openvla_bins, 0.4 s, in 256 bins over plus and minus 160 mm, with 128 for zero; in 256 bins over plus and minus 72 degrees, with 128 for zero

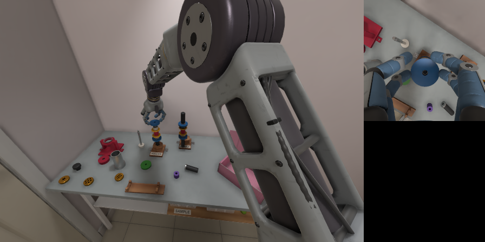R -159 -12 694, -17 63 75, 88 -25 41, 29, tips 19 -27 146, 18 18 145, -18 34 147, -18 -33 147. Base. Camera 1360, 0 -85 -52

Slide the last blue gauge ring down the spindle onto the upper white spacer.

128 140 136 128 128 128 57 128 128 128 128 128 128 128 128 128 128 128 128 128 128 128
